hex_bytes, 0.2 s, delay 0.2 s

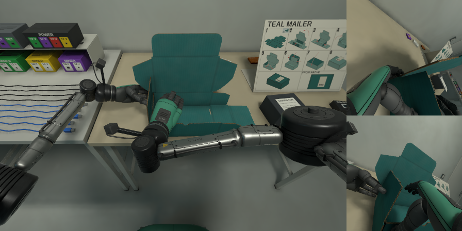R -33 397 350, 1 79 62, 36 -58 73, 96, tips 16 -12 122, 21 106 124, 4 107 125, -13 107 122, -28 104 102. L -81 414 435, 92 18 -34, -25 -41 -88, 96, tips 15 12 123, 21 -106 124, 4 -107 125, -12 -107 122, -28 -104 103. Base. Head 0 42. Camera 1279, 0 77 64, 100 0 0

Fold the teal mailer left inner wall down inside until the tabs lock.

7FA8007CA71885482E000800800800800800800800800800800800800800800800800800800800800800000800800800800800800800800800800800800800800800800800800800800
